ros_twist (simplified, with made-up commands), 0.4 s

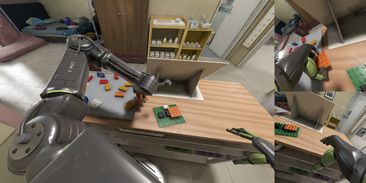R 392 -241 72, 15 39 -91, 91 31 28, 96, tips 15 -12 123, 21 106 124, 4 106 125, -13 107 122, -28 104 102. L 411 219 71, 1 0 -100, -67 -74 -1, 35, tips 16 -13 111, 15 -82 113, 6 -45 63, -10 -42 56, -22 -41 51. Base. Head 33 47. Camera 88 43 509, 57 38 -73, 55 -84 0

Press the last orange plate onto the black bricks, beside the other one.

right_twist: {linear: {x: 0.001, y: -0.003, z: -0.001}, angular: {x: 0.00, y: 0.00, z: 0.00}}
right_gripper: {position: 0.096}
right_thumb: {thumb_x: 0.000, thumb_y: 0.000, thumb_z: 0.000}
right_index: {index_x: 0.000, index_y: 0.000, index_z: 0.000}
right_middle: {middle_x: 0.000, middle_y: 0.000, middle_z: 0.000}
right_ring: {ring_x: 0.000, ring_y: 0.000, ring_z: 0.000}
right_little: {little_x: 0.000, little_y: 0.000, little_z: 0.000}
left_twist: {linear: {x: -0.016, y: -0.265, z: -0.019}, angular: {x: 0.00, y: 0.01, z: -0.10}}
left_gripper: {position: 0.020}
left_thumb: {thumb_x: 0.000, thumb_y: 0.000, thumb_z: 0.000}
left_index: {index_x: 0.000, index_y: 0.000, index_z: 0.000}
left_middle: {middle_x: 0.000, middle_y: 0.000, middle_z: 0.000}
left_ring: {ring_x: 0.000, ring_y: 0.000, ring_z: 0.000}
left_little: {little_x: 0.000, little_y: 0.000, little_z: 0.000}
cmd_vel: {linear: {x: 0.000, y: 0.000}, angular: {z: 0.000}}
head: {pan: 0.00, tilt: 0.00}
